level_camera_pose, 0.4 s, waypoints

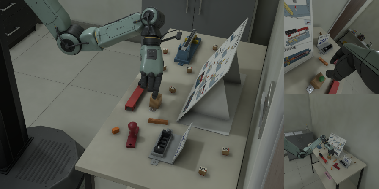R 61 813 1113, -1 100 -5, -6 -5 -100, 16, tips 19 31 149, 21 81 150, 8 52 89, -13 48 79. Base. Camera 911, 1 60 80, 100 -2 0
R515703528499600495494495400016t500500500i500500500m500500500r500500500 B500500500

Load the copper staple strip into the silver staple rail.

R519711515499600495479495402016t501500500m500500499r500500499
